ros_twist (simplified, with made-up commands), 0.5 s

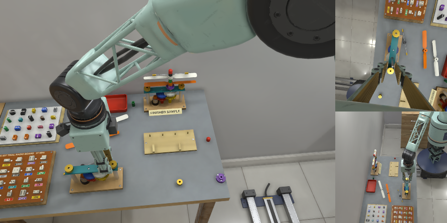R 514 -773 122, -1 1 -100, -50 -86 -1, 30. Base. Camera 600 -332 879, -37 -51 -78, -81 58 1

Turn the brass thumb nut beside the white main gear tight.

twist: {linear: {x: -0.052, y: 0.012, z: 0.000}, angular: {x: 0.00, y: 0.00, z: 0.00}}
gripper: {position: 0.030}
cmd_vel: {linear: {x: 0.000, y: 0.000}, angular: {z: -0.002}}
